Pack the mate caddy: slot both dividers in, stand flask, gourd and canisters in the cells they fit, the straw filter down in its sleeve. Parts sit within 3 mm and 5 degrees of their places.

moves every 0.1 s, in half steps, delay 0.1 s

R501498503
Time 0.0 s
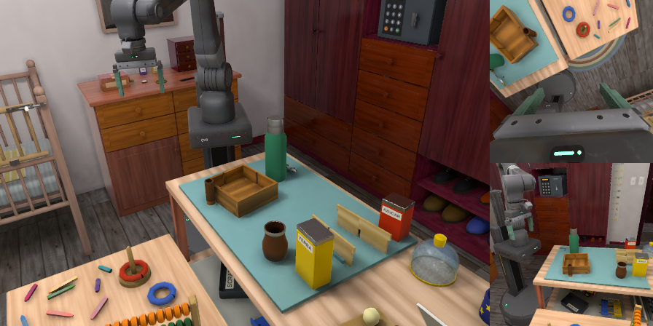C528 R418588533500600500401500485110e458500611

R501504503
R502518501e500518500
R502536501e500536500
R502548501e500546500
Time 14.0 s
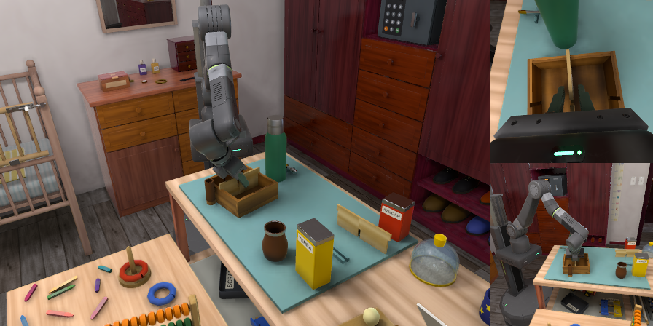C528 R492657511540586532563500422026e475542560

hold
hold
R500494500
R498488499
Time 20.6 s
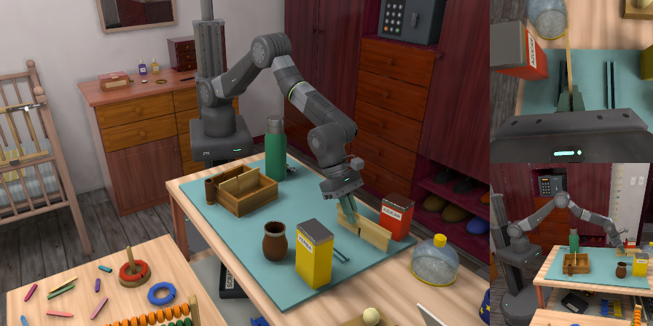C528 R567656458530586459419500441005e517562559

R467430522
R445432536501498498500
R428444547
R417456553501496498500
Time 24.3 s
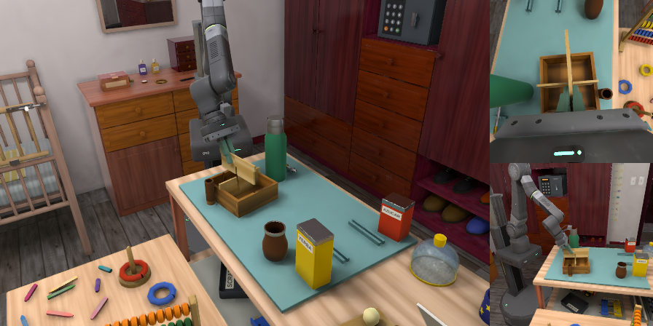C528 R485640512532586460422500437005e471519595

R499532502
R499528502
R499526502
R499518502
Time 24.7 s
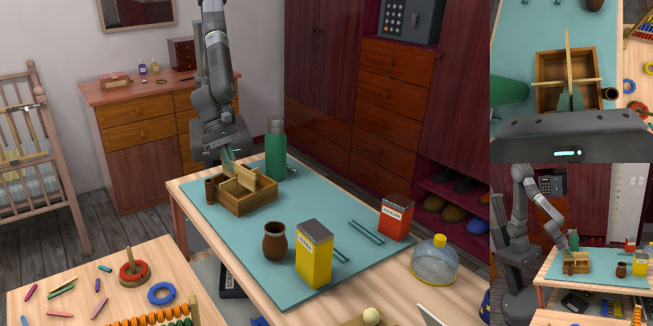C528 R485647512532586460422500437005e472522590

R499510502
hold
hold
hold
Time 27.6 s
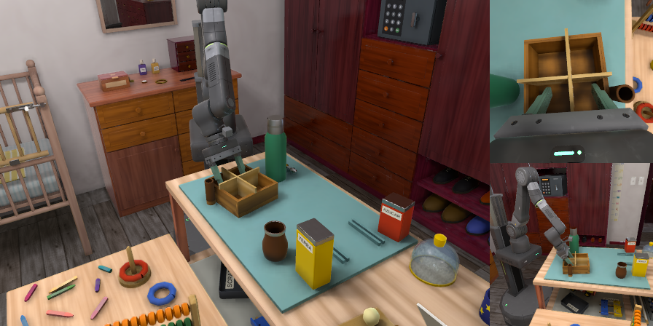C528 R485657512532586461422500437078e472525583

R492462512
R488452515498500499500
R490446511
R497446490494500498500
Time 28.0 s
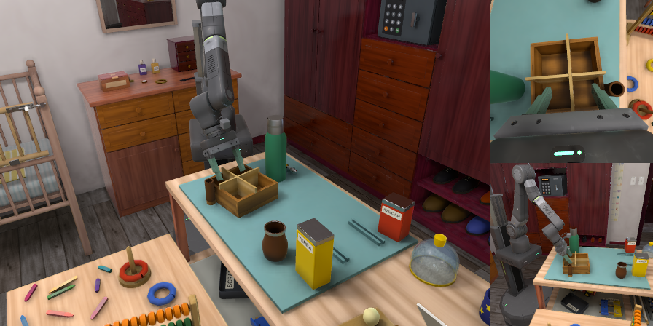C528 R483648514532586460422500437078e470521592

R510450467493498495500
R522460438491498495500
R529468417491498495500
R536476405492496493500
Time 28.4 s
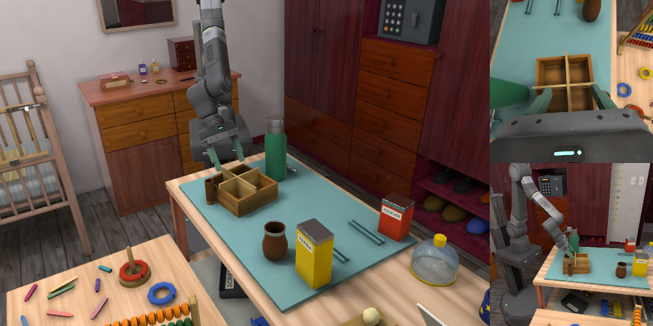C528 R486639505535583456423499436078e471521592

R539482401492496493500
R540488400494496494500
R539492401494496494500
R539494401492496493500
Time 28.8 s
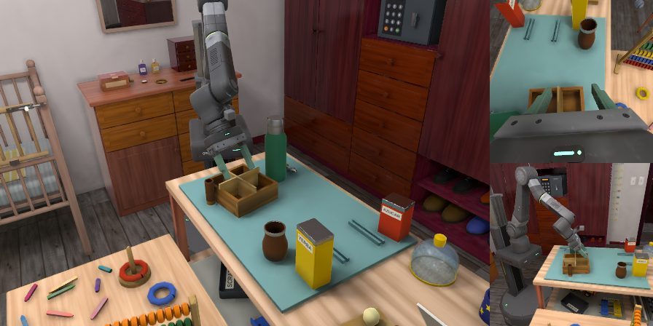C528 R494635483540579454425499434078e474528579

R541496402492496493500
R541498402494496494500
R539502401494496494500
R538506405494496494500
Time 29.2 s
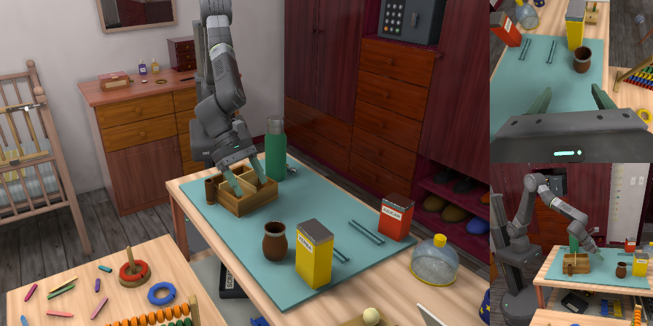C528 R502635461545575452427500432078e477539565

R535510413494496494500
R529514432493496495500
R519516452
R511512476
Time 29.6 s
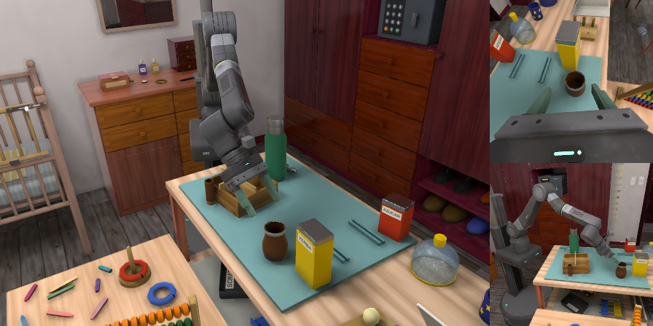C528 R509638444549571450429500429078e480550554

R503506491
R500502500
hold
hold
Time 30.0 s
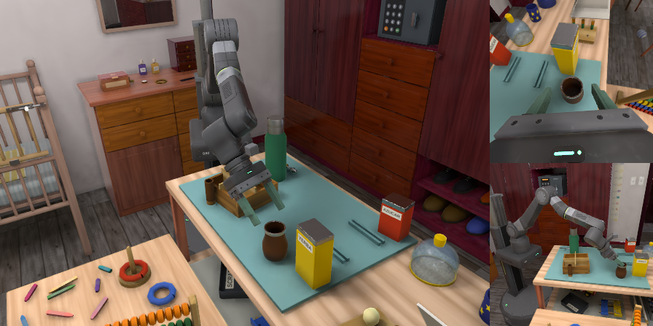C528 R510640442549571450429500430078e480551553

hold
R500500500
R501502498
R505510498501500498500
R508518494
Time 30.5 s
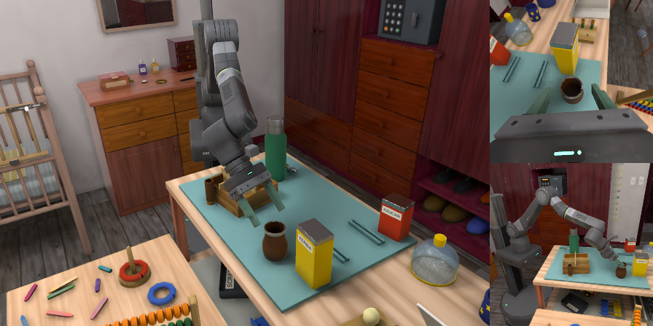C528 R510641441550571450429500430078e480552552

R512526489
R515530486
R515528488
R510522491
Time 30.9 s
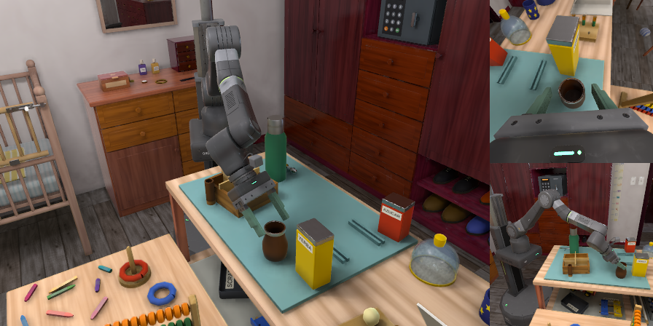C528 R513647438550571450429500430078e482557548

R506512494
R503506499
hold
R499498502
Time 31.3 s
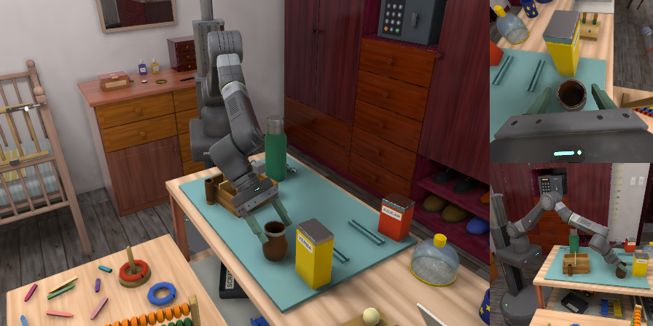C528 R514649437550571450429500430078e482559547

hold
hold
R499498502500500500469
hold
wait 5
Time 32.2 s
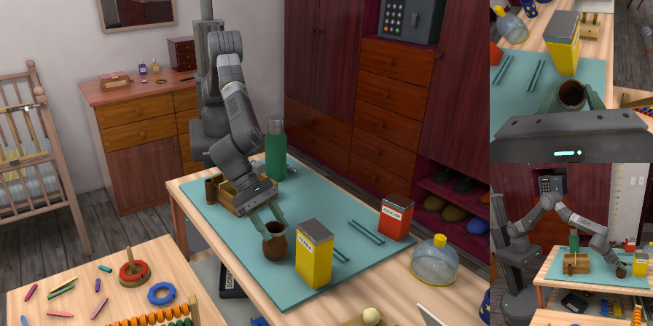C528 R514649437550571450429500430052e482559547

hold
R499498502498500499494
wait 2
R499496502
R499488502
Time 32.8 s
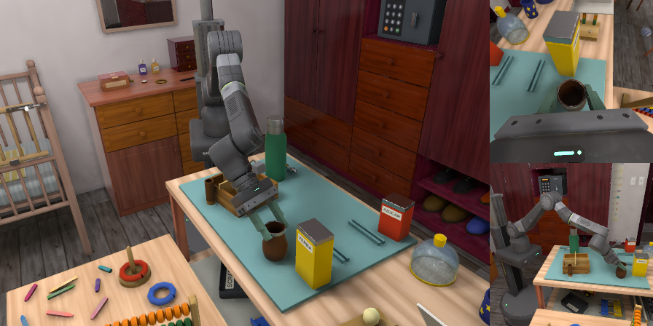C528 R514649437550570450429500430052e482559547

R499472504
R499456508500498500500
R493440525500496500500
R488432547500492500500
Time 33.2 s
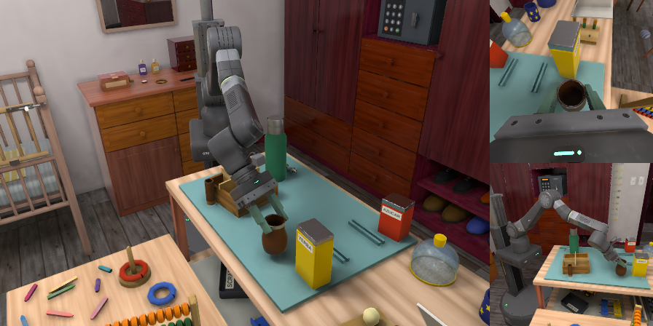C528 R514641439551571450430500429052e481554551

R482434570500488500500
R479444584500484500500
R475454593500482500500
R472464596501482503500
